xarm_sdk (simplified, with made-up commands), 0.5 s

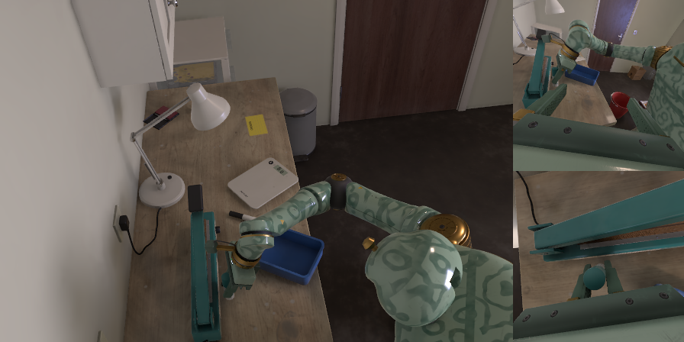R 653 -111 67, 37 21 -91, 48 -88 -1, 22. L 479 104 214, -1 -97 -24, -100 0 4, 110. Camera 305 503 1173, 26 -66 -71, -95 -31 -6
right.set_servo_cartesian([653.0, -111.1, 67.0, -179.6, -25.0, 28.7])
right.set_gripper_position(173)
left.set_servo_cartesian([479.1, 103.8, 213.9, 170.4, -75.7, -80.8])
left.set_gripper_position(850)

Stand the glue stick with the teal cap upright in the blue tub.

right.set_servo_cartesian([652.3, -110.7, 87.7, -179.5, -24.8, 28.7])
right.set_gripper_position(128)
left.set_servo_cartesian([479.3, 103.7, 213.7, 170.4, -75.7, -80.8])
